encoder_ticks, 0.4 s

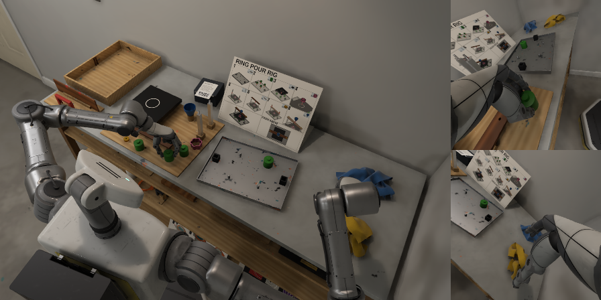R joints -12 78 56 127 90 -99 25, 396 -555 1124, 0 0 -100, 100 0 0, 104, tips 9 -10 133, 26 112 135, 7 113 135, -11 43 72. L joints 71 70 -71 129 90 -44 20, 525 112 930, -22 -14 -97, -53 85 0, 34, tips 14 -26 134, 26 -75 135, 7 -76 135, -11 -47 60. Torso joints 649. Base. Camera -206 -425 2002, 60 23 -77, 35 -94 0
1910,2939,2689,3488,3075,919,2331,104,9,-10,133,26,112,135,7,113,135,-11,43,72,2860,2839,1237,3511,3077,1549,2277,34,14,-26,134,26,-75,135,7,-76,135,-11,-47,60,649,0,0,2048

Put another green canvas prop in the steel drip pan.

1910,2939,2688,3488,3074,920,2330,104,9,-10,133,26,112,135,7,113,135,-11,43,72,2897,2768,1239,3506,3022,1522,2383,19,16,-55,125,24,-59,131,6,-60,130,-11,-46,60,649,0,0,2048
